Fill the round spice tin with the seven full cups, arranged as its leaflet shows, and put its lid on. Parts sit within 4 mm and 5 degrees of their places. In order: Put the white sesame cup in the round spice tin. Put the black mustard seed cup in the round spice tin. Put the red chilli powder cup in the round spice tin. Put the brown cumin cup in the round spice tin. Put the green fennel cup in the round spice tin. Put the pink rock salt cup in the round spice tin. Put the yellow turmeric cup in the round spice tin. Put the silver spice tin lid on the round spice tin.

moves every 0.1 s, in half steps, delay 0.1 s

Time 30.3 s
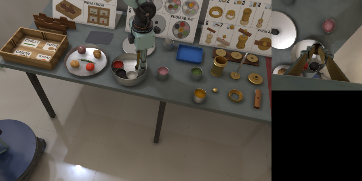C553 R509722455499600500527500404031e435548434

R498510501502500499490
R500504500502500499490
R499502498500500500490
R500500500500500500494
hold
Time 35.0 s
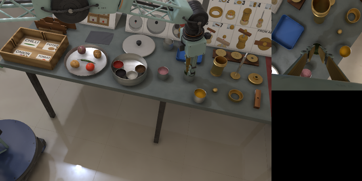C553 R572724450514599503520500402030e448610426

R498474501
R495446503
R483430506500498500500
R468440508
R461448511
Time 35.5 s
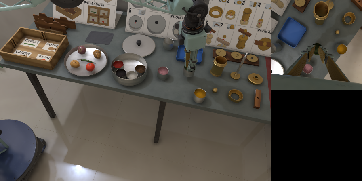C553 R568713451514599503520500402030e447589426

R448456515499498503500
R430472519499496503500
R414484524499496503500
R404488527500496504500
R399496529500494504500
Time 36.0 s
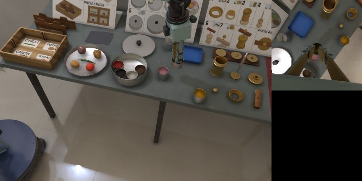C553 R549706457515599503523500403030e440558431

R397500530498494505500
R397498530498494505500
R401498528499494507500
R401500528499492507500
R399502529501492506500
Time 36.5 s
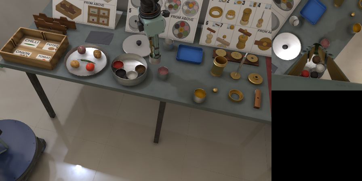C553 R524706464516599504528499404030e432540436

R407506528501494506500
R428512520499496507500
R454514515498496505500
R479510507
hold
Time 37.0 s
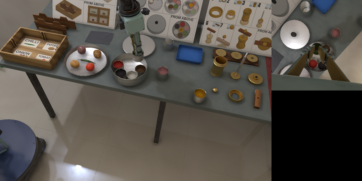C553 R504708469515599504533499406030e425530442

hold
hold
R502500499501500502500
R500510500
R500526500
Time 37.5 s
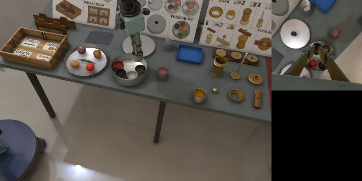C553 R505709469513599504533500406030e425532442

R501542502
R501552502
R500552500
R500544500
R500528500501500497490
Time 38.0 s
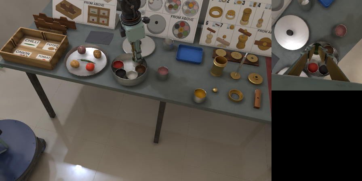C553 R505721469512599504533500406030e430541443

R500516500501500497490
R500506500500500500490
R500502500500500500490
R500502500500500500490
R500500500500500500495
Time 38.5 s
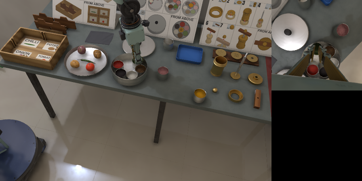C553 R505723469513599504533500406015e430543443

R500500500
hold
hold
hold
R500472500500500500495
R505444497
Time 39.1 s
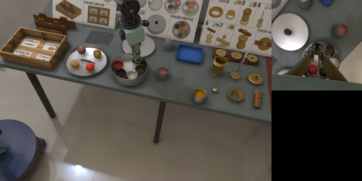C553 R505722469513599504533500406005e430541443

R534438482499504503500
R564460468497506508500
R586482458497508512500
R592492455497508512500
R593502453498508510500
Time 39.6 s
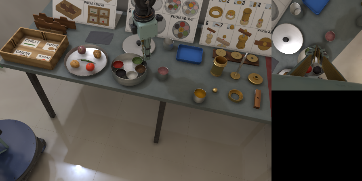C553 R521711461506600502528500404004e434546436

R591508453497508508500
R575510463498506505500
R558516473498506501500
R530514484499504498500
hold
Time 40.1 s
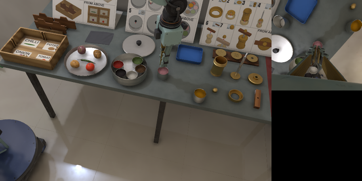C553 R538713453498600500523501403004e442566430

hold
hold
R500528500
R500550500
R500556500
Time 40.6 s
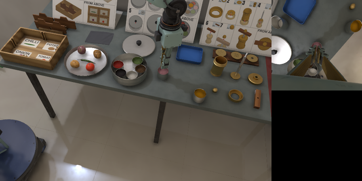C553 R538719453500600500523500403004e443569430

R500538500499500498529
R500520500
R501510502
R500504500
hold
